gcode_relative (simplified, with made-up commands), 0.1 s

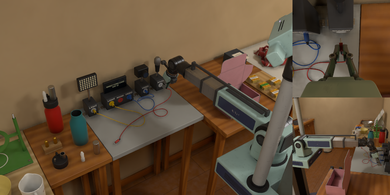R 794 46 67, 40 0 -91, 1 -100 0, 10. Base. Camera -533 1011 1248, 67 -42 -61, -53 -85 0

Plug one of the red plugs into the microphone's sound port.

G91 G1 X0.0 Y0.0 Z0.0 A0.0 B0.0 C0.0 S0.0
